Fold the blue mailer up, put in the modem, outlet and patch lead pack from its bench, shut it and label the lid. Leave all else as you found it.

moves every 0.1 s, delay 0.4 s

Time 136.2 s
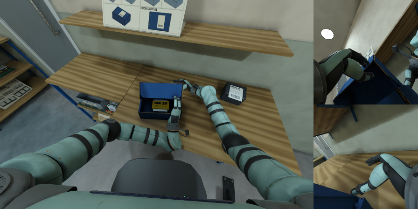C556 R530628372408538506506500600081t513490602i518588605m503590605e576609273 L524609328507508599500600492025t512479604i518441605m504440604e451604288 E503549

Rt502499500 L497479477482504502500i500487499m500488499
Rt501500500 L497471493482504503500i500499500m499496500
L498463509482505503500i500505500m499503500
Rt500501500 L499459517482505503500i500506501m499505501e494477520
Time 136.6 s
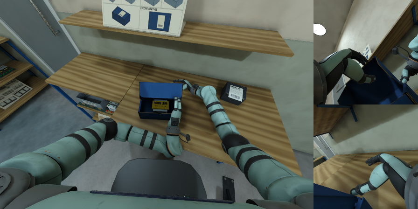C556 R530628371408538506506500600081t514490601i518588605m503590605e576609273 L523605319512527596497596473055t512492604i518425605m504425605e446603290 E503549

Rt497500501 L500458518482505503500e498476519
Rt496500501 L500458518483505504500e500479516
Rt497500501 L500460519483505504500m500501500e503480514
Rt500500501 L500469520483506504500e503481513
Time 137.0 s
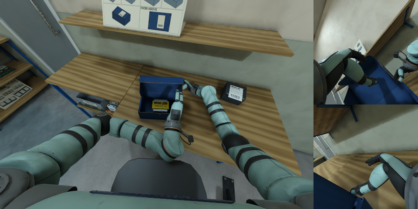C556 R530628371408538506506500600081t515490602i518588605m503590605e576609273 L523589322516556581488583445058t512495604i518425605m503424605e443597295 E503549

L501479521483506504500e501481512
L502488523483506505500e500480512
L503493524483506506500e499478511
L503496525483506506500
